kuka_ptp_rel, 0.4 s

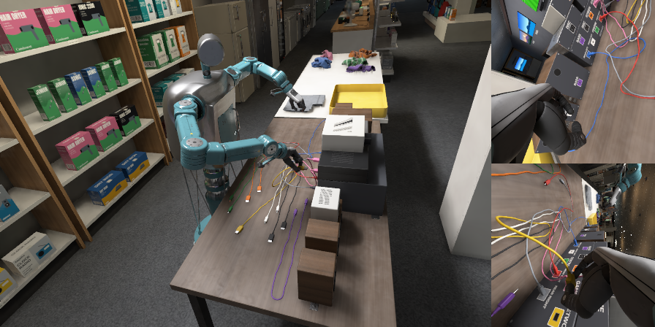R joints 86 61 -93 108 84 -27 -58, 547 -203 145, 63 0 -78, 0 100 0, 6, tips 19 33 107, 18 62 108, 7 45 62. L joints 65 91 -68 131 56 -50 20, 429 373 164, 12 24 -96, -89 45 0, 9, tips 18 -30 106, 18 -64 108, 6 -43 74. Torso joints 302. Base. Camera 740 -1224 830, -34 78 -52, 94 33 -12

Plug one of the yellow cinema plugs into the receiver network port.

R: PTP_REL {A1 -0.63, A2 -0.40, A3 -0.09, A4 -1.80, A5 2.39, A6 0.32, A7 -3.73}
R: GRIP(0.0)
L: PTP_REL {A1 0.02, A2 -1.81, A3 0.27, A4 0.90, A5 -2.09, A6 -1.99, A7 1.65}
L: GRIP(14.7)
L: SET_thumb({thumb_x -0.9, thumb_y 5.6, thumb_z 0.0})
L: SET_index({index_x -0.9, index_y -6.0, index_z 0.1})
